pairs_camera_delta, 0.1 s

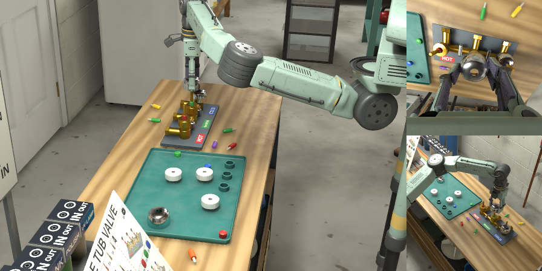R -35 -174 1815, -1 88 47, 0 -47 88, 56. Camera 869, 1 -88 -47

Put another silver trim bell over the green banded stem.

position x=+0 y=+3 z=+2 grip=-8
